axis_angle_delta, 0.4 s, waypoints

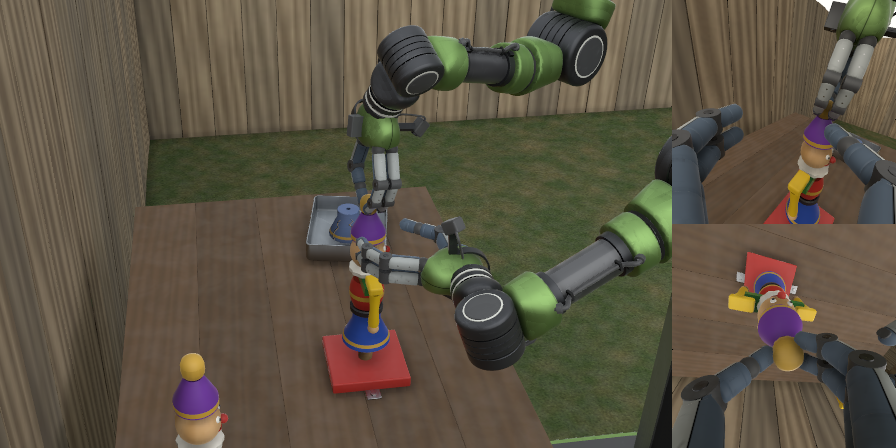R 555 0 322, 11 19 -98, -34 93 14, 17, tips 0 -16 143, 12 18 146, -12 19 146. L 549 120 327, 62 -79 0, -79 -62 0, 75, tips 0 47 145, 12 -46 147, -12 -46 147. Base. Camera 774 1148 991, -12 -84 -52, -99 14 0

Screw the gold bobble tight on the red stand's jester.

right position: 0.2 0.1 0.1; rotation: 0.01 0.00 1.00 17.9; gripper: 2.4; thumb: 0.0 -0.4 0.0; index: 0.0 0.4 0.0; middle: 0.0 0.4 0.0
left position: 0.0 0.0 0.0; gripper: 7.6; thumb: 0.0 0.1 0.0; index: 0.0 -0.1 0.0; middle: 0.0 0.0 0.0
base: 0.0 0.0 0.0
